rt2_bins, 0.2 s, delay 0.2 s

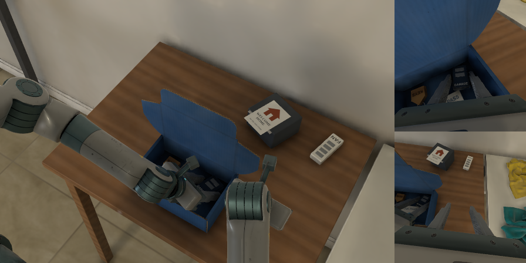R 579 -352 176, 50 -2 -87, -5 -100 0, 58. L 622 -164 22, 59 -21 -78, -34 -94 0, 55. Base. Camera 69 -477 1157, 50 31 -81, 52 -85 0

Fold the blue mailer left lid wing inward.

0 136 131 129 117 118 165 138 128 128 158 128 128 128 145 128 128 128
